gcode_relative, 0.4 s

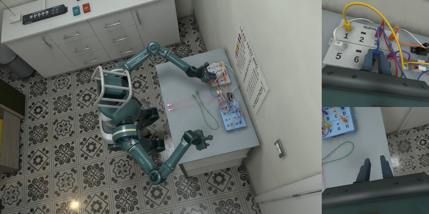R 519 -358 168, 44 1 -90, 0 -100 -1, 25. L 708 134 50, 76 -1 -65, 0 -100 1, 15. Base. Camera 405 -749 1699, -7 41 -91, 97 -19 -16

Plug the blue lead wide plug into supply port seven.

T1 G91 G1 X0.9 Y12.9 Z-2.1 A2.0 B1.6 C-1.5 S25.3
T2 G91 G1 X0.1 Y0.0 Z-0.9 A0.0 B0.0 C0.0 S29.8
